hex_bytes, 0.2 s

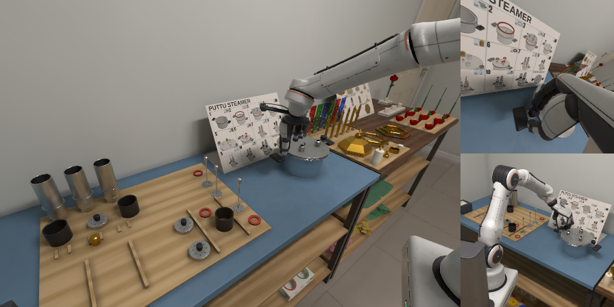R 231 440 801, 1 100 -1, 24 1 97, 35, tips 21 38 176, 33 95 178, 9 94 177, -14 57 94, -30 56 85. Base. Camera 571, 1 50 86, 100 -2 0

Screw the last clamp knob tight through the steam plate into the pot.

7F87F97FA80180C4A7BBB800800800800800800800800800800800800800800800800800800
